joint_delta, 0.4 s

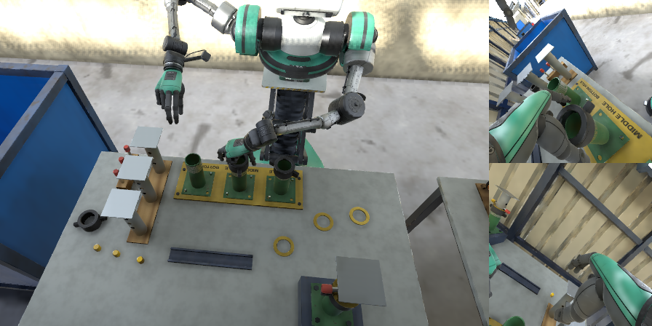R joints 48 121 -34 128 81 -20 37, 494 -371 390, 47 5 -88, 88 9 48, 79, tips 15 0 124, 24 93 125, 6 94 126, -10 40 66, -21 39 59. L joints 79 -3 -64 63 82 -75 -40, 500 -180 193, 0 2 -100, 13 99 2, 96, tips 15 12 123, 24 -105 124, 7 -106 126, -10 -41 66, -21 -39 59. Torso joints 209. Base. Camera 1138 -53 1074, -58 -9 -81, -14 99 -1

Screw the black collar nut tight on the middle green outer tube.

R500500499500500501499499t500500500i499499500m500500500r500500500l500500499 L477514523453605588394500t500501500i500500500m500500500r500500500l500500500 B500500500
